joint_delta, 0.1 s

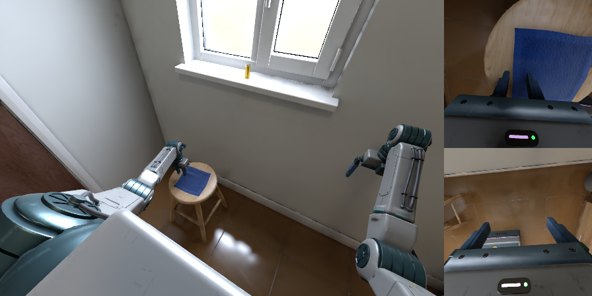R joints 48 0 68 0 -116 0, 725 -239 784, 0 0 -100, 0 -100 0, 110. L joints 25 30 46 30 -77 -14, 560 571 487, 0 -4 -100, 14 -99 4, 32. Torso joints 615. Camera 125 42 1329, 62 35 -70, 50 -87 0

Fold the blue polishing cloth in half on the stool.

L516490449491534483500
